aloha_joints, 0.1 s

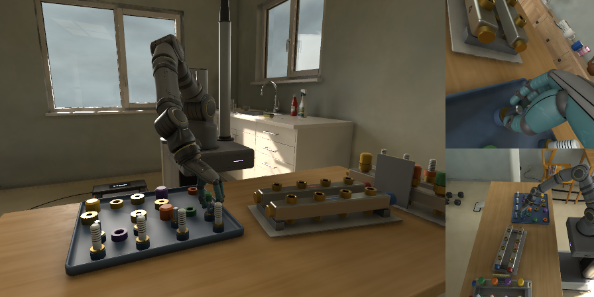R joints 56 40 33 104 28 25 -85, 506 -129 43, 0 1 -100, 88 48 0, 17, tips 13 26 105, 20 55 105, 5 55 105. Torso joints 573. Base. Camera 1050 -328 307, -90 39 -21, 39 92 0
[0.971, 0.690, 0.580, 1.812, 0.490, 0.440, -1.480, 0.21, 0.013, 0.026, 0.105, 0.020, 0.055, 0.105, 0.005, 0.055, 0.105, 0.573, 0.000, 0.000, 0.000]

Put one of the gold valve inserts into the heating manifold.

[0.971, 0.697, 0.579, 1.810, 0.489, 0.436, -1.483, 0.12, 0.013, 0.031, 0.105, 0.020, 0.051, 0.105, 0.005, 0.051, 0.105, 0.573, 0.000, 0.000, 0.000]
